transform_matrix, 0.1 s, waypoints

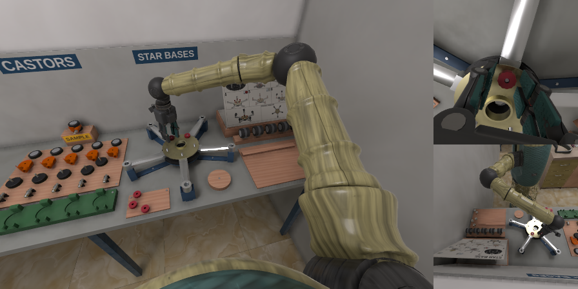R 818 -98 102, -1 0 -100, 40 -92 0, 40. Base. Head -24 42. Camera 127 -34 624, 68 -30 -66, -40 -91 0
matrix: 0.918 0.396 -0.011 0.818 0.396 -0.918 -0.005 -0.098 -0.012 0.000 -1.000 0.102; gripper: 0.040
base: 0.000 0.000 0.000
head: -0.417 0.725

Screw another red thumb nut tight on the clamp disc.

matrix: 0.853 0.522 -0.004 0.819 0.522 -0.853 -0.006 -0.099 -0.007 0.002 -1.000 0.097
head: -0.415 0.725
